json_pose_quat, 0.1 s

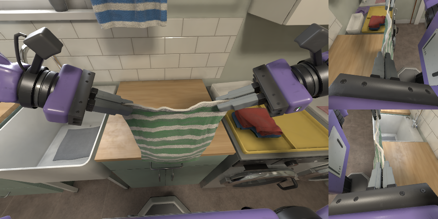R 315 -152 375, 16 82 -55, 96 0 27, 7. L 314 73 375, 15 -82 -55, -96 0 -27, 6. Base. Head -3 48. Camera 128 -4 571, 67 -4 -74, -5 -100 0
{"right": {"position": [0.315, -0.152, 0.375], "rotation": [0.237, -0.578, -0.665, -0.409], "gripper": 0.007}, "left": {"position": [0.314, 0.073, 0.375], "rotation": [0.238, 0.576, -0.666, 0.409], "gripper": 0.006}, "base": [0.000, 0.000, 0.000], "head": [-0.053, 0.838]}

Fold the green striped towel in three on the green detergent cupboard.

{"right": {"position": [0.357, -0.152, 0.369], "rotation": [0.256, -0.588, -0.658, -0.394], "gripper": 0.008}, "left": {"position": [0.357, 0.073, 0.369], "rotation": [0.254, 0.587, -0.661, 0.393], "gripper": 0.000}}
